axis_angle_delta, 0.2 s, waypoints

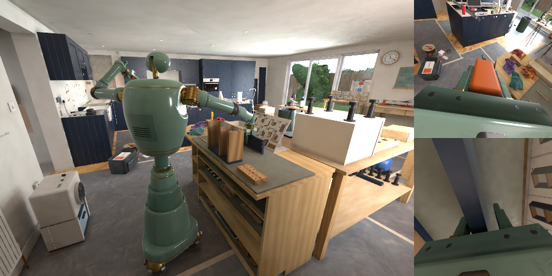R 478 -576 915, 0 0 -100, 69 -72 0, 46. L 442 494 1440, 88 2 -48, 1 -100 -2, 42. Base. Camera -972 -664 1431, 90 29 -32, 31 -95 -1

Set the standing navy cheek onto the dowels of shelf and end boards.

right position: 0.0 0.0 0.0
left position: 0.0 0.0 0.1; rotation: -0.14 -0.99 -0.03 0.1; gripper: 3.2
base: 0.0 0.0 0.0
